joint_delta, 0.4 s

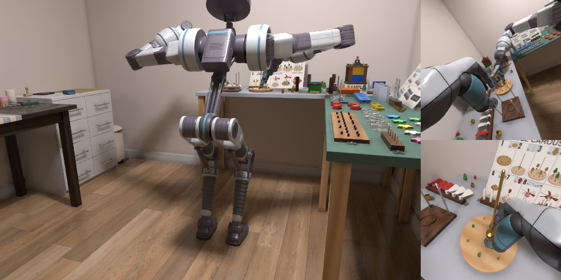R joints 141 59 -114 127 60 -42 81, 669 -100 842, -8 40 -91, 99 16 -1, 16, tips 22 33 153, 23 83 154, 9 55 88. L joints 99 75 -36 119 130 -68 -34, 573 241 1089, 7 -37 -93, -19 91 -38, 32, tips 21 -32 153, 30 -84 155, 6 -84 154. Torso joints 278. Base. Camera -1534 -490 1032, 91 33 -26, 33 -94 -2

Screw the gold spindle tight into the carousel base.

R520487472413850599023501t500500500i500500500m500500504 L514503483500504503497499t500501500i500500500 T499 B500500500
